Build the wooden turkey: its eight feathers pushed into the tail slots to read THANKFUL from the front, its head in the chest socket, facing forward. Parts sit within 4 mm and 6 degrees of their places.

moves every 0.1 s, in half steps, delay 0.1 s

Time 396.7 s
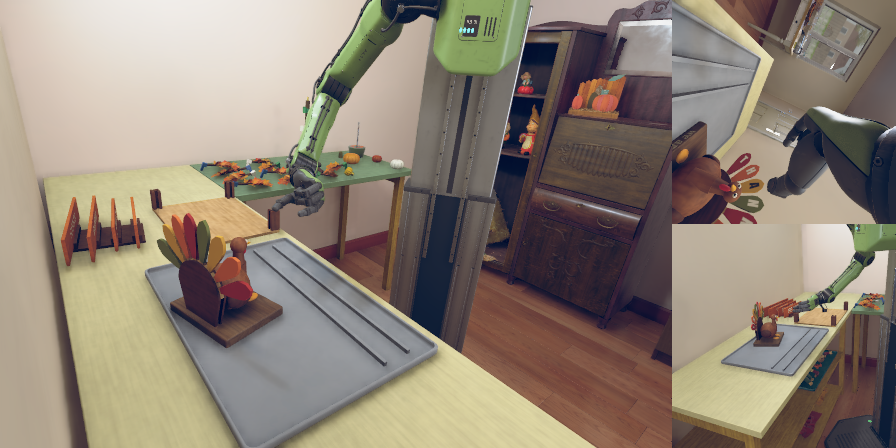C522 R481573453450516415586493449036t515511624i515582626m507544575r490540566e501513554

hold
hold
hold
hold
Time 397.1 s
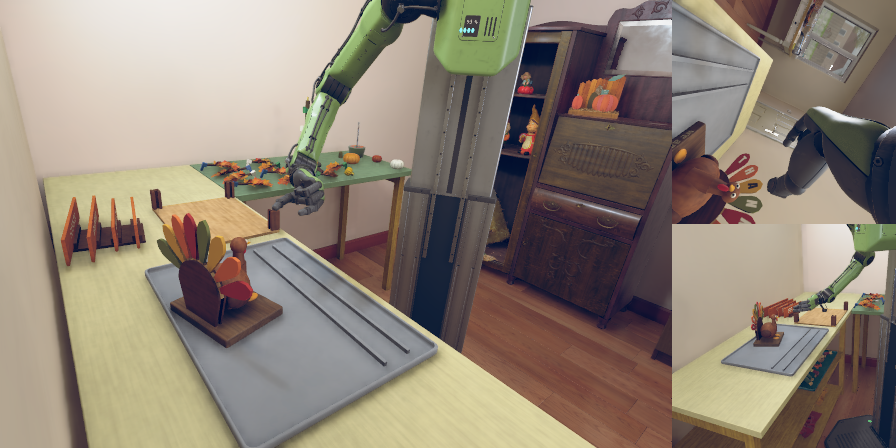C522 R481573453450516415586493449036t515511624i515582626m507544575r490540566e501513554

hold
hold
hold
hold
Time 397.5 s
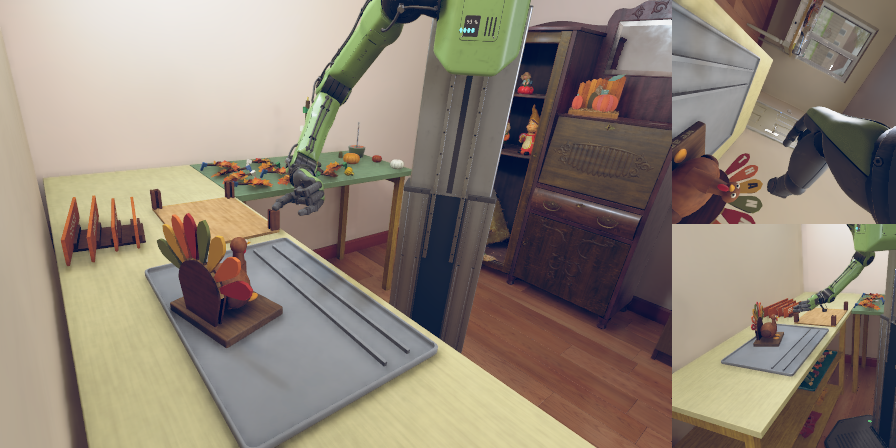C522 R481573453450516415585493449036t515511624i515582626m507544575r490540566e501513554

done
